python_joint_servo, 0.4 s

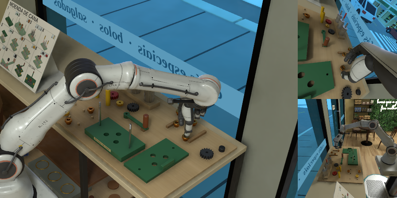R joints 26 39 70 17 81 -115, 715 -169 87, -1 1 -100, 62 79 0, 43, tips 21 34 177, 33 98 178, 9 99 178, -14 57 94, -30 55 84. Torso joints 506. Base. Camera -379 -1063 1176, 58 58 -57, 73 -68 5
arm.servo_j([0.454, 0.688, 1.213, 0.290, 1.405, -2.008])
arm.gripper.move(0.043)
arm.move_thumb(0.021, 0.034, 0.177)
arm.move_index(0.033, 0.098, 0.178)
arm.move_middle(0.009, 0.099, 0.178)
arm.move_ring(-0.014, 0.057, 0.094)
arm.move_little(-0.030, 0.055, 0.084)
torso.move(0.506)
base.move(0.000, 0.000, 0.000)

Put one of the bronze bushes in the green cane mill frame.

arm.servo_j([0.444, 0.739, 1.152, 0.282, 1.425, -2.033])
arm.move_thumb(0.021, 0.034, 0.176)
arm.move_index(0.033, 0.099, 0.178)
